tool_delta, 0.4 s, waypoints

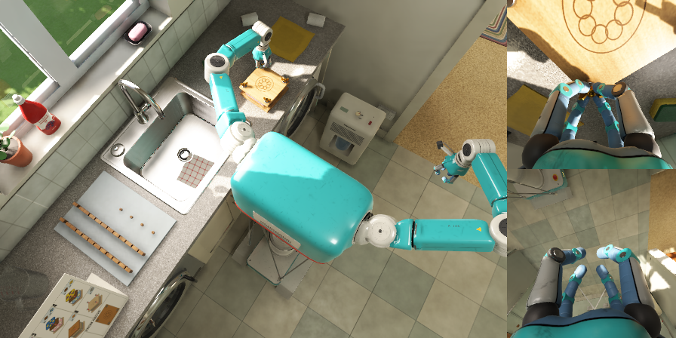R 676 1208 435, 0 100 0, 100 0 -10, 26, tips 0 -20 123, 20 0 123, 0 20 123, -20 0 123. L 5 1349 1044, 0 100 1, -52 0 -86, 12, tips 0 12 123, 12 0 123, 0 -13 123, -13 0 123. Base. Camera 1438, -2 93 35, 100 3 0

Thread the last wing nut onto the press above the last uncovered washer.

R500500500500500500501t500500500i500500500m500500500r500500500 L523502435500500474512t500507500i507500500m500494500r494500499 B500500500
